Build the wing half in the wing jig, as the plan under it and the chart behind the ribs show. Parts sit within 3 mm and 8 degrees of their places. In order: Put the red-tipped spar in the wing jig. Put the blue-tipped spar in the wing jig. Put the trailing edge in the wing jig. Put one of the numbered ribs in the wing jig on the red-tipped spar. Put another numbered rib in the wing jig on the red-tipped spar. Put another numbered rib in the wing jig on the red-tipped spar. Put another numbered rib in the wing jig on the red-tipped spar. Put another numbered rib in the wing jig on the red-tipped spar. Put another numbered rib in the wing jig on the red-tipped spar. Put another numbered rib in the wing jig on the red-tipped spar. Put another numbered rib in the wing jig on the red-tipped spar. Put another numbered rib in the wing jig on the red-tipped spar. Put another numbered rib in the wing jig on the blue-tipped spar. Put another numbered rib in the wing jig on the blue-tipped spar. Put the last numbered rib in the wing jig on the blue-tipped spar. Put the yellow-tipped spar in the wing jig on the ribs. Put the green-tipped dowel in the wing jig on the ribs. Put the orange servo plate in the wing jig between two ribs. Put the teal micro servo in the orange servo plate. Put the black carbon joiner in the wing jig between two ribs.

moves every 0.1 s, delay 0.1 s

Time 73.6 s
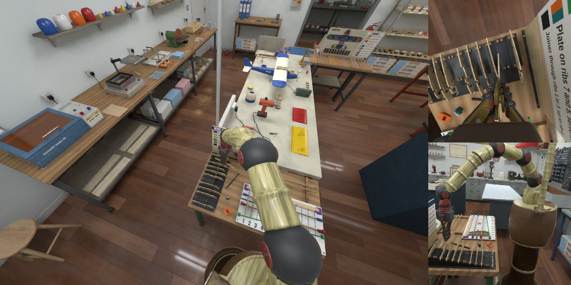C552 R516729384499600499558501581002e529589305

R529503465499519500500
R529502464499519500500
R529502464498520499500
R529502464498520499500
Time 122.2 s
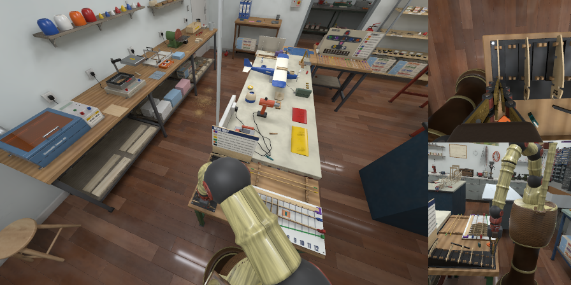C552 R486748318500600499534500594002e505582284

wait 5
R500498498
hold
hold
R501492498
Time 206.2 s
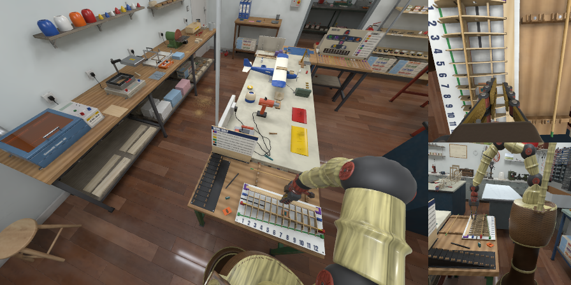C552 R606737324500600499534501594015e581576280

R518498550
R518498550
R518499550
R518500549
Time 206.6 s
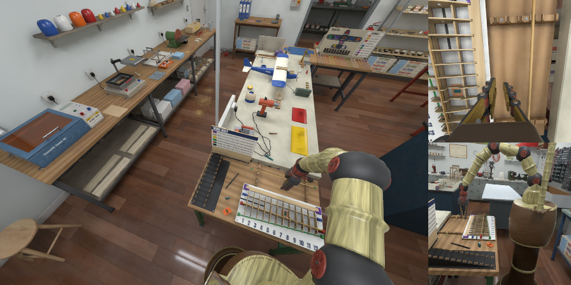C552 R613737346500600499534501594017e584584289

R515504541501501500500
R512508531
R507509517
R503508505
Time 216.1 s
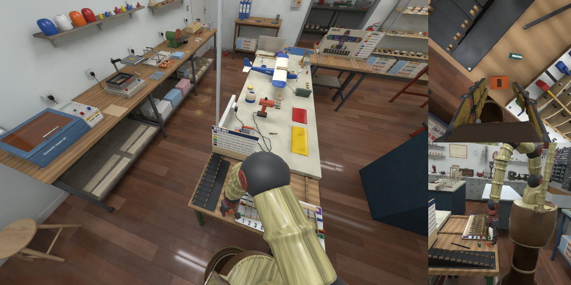C552 R518748310500600499590500544062e525577285

hold
hold
hold
hold
R501499500
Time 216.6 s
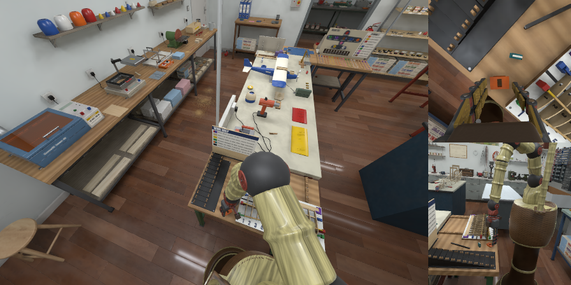C552 R518748310500600500590500544062e525578285

hold
hold
hold
R500501498
R500504498
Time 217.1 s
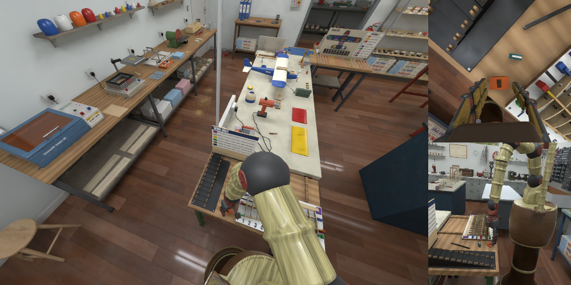C552 R518749310500600500590500544062e525578285

R499508498
R499510498
R500508498
R501504498
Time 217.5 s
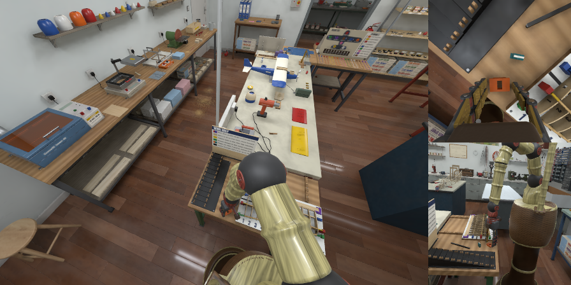C552 R518752310500600500590500544062e524581287

R501501499
hold
hold
R500498498500501500460
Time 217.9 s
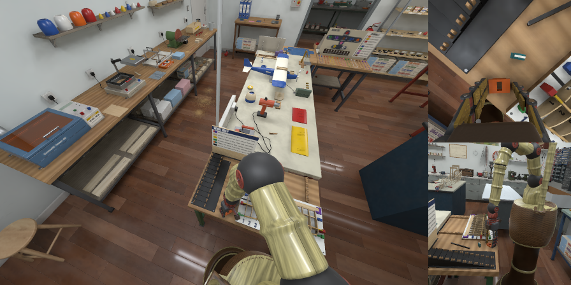C552 R518754310500600500590500544062e524582288

R500498498500501500460
R500498499500500500460
R500499499
R500499499500500500460
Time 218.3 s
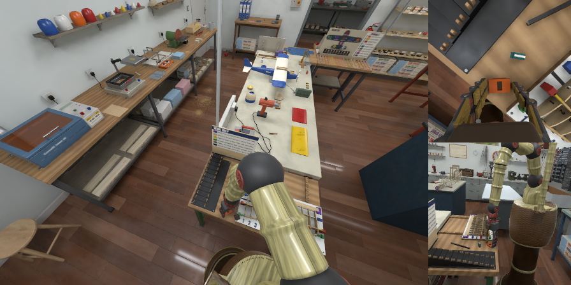C552 R518754310500600499590500543058e524582288

R500499498500500500460
R500498499500500500490
R500498499500500500490
R500498499501500500490
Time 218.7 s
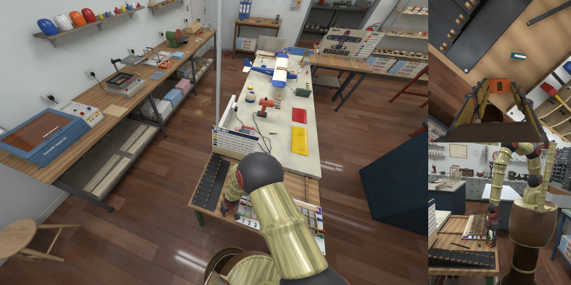C552 R518754310500600499590500543051e524582288

hold
hold
hold
hold
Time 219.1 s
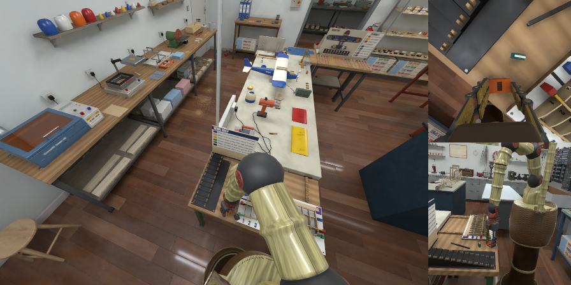C552 R518754310500600500590500543051e524582288

hold
R501493499
R501487498
R500482499
R501479498
R507473499499502500500
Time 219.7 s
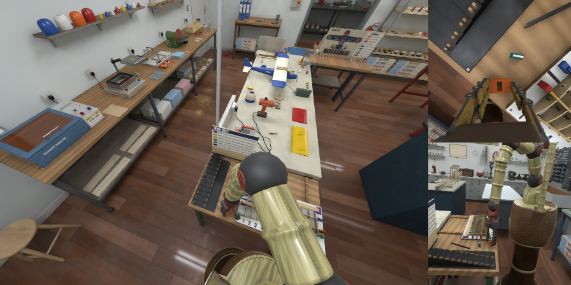C552 R518750310500600500590500543051e525579286

R515469499499504500500
R530475498499507499500
R544486496500511498500
R554494496500513498500
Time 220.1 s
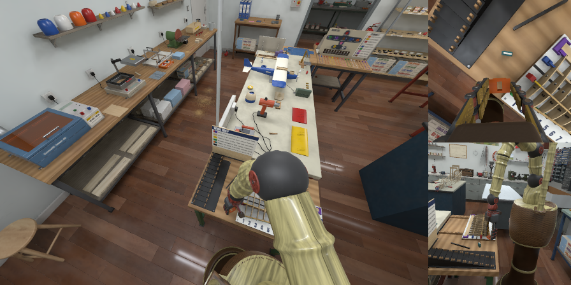C552 R525739310500600499592500538051e531570280

R557496497500514498500
R558497497499515497500
R558498496499515497500
R558498496500514497500e534503500
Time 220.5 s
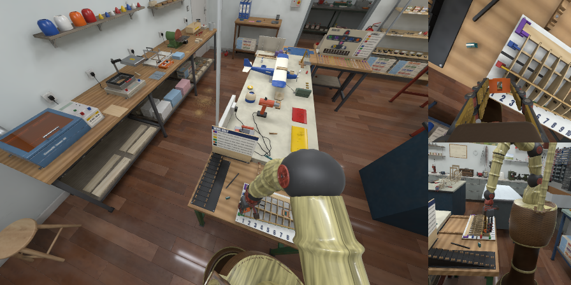C552 R547737309502600499598499519051e545568280

R558497496500514496500e534503498
R558497497500514496500e533503496
R558498497500515497500
R558497497500515497500
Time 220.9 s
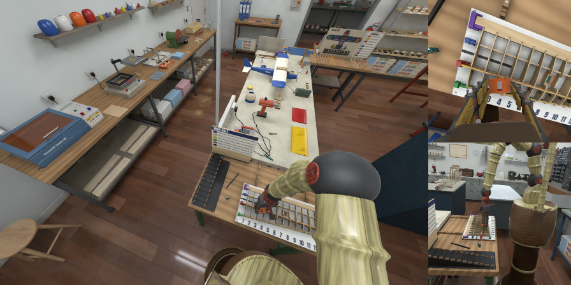C552 R570737308504600498600496499051e560568278

R558497496500515496500
R558497497501514496500
R555499496501513497500
R546503497500511497500
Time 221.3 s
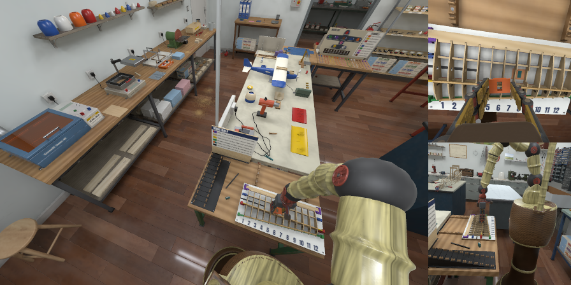C552 R594737307507600497597493478051e573570275

R534508498500509497500
R518510499
R507509498
R501504498
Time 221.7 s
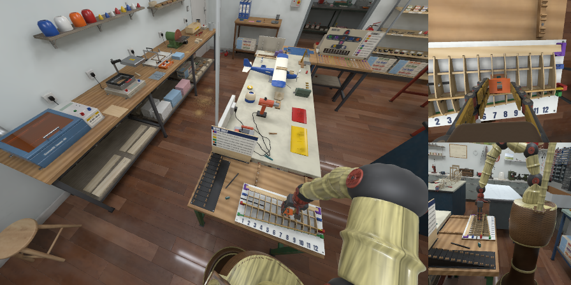C552 R608740306509600496593490466051e581575274

hold
R500499499
hold
hold
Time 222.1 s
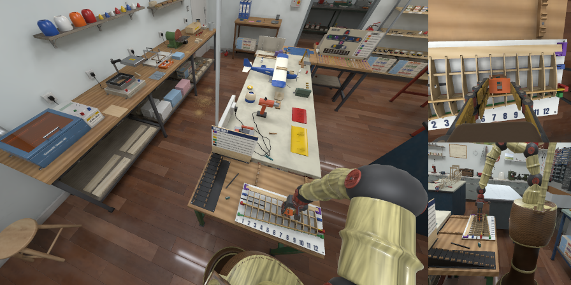C552 R609741306510599496593490466051e581575274

hold
R500502499500501500500
R500506498
R500507498
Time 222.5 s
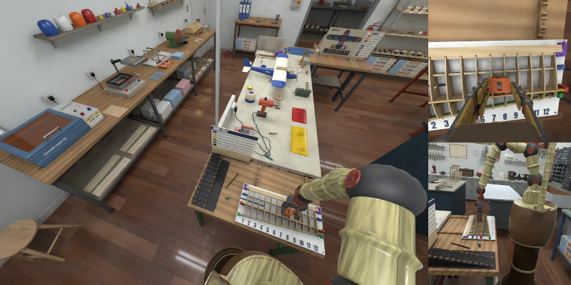C552 R609742306510599496593490465051e582576275

R500507498
R500506499
R500505499
R499503499
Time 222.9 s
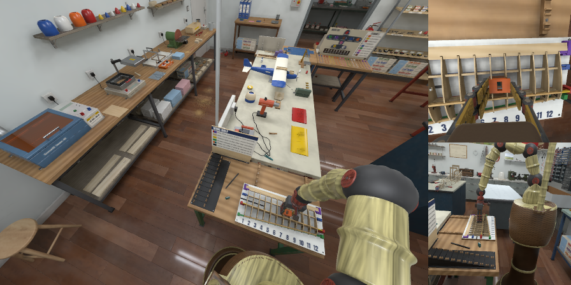C552 R608745306509599496593490465051e582578276

R498501499
R499501499501500501500
R501501498502500503500
R502502497502500507500
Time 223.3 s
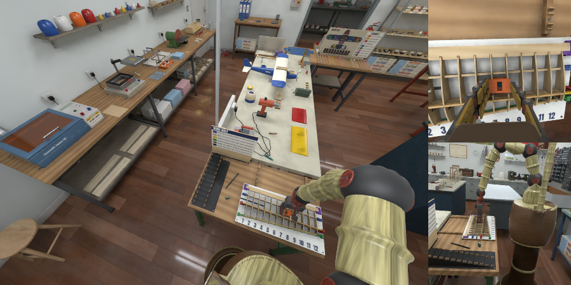C552 R608746306509600496593490465051e582579277

R503502498503500509500
R502502498
R501500498
hold
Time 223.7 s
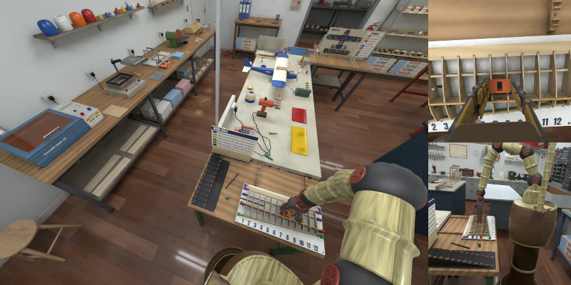C552 R609748306500600500594500465051e589579278

hold
R499499499500500500511
hold
hold
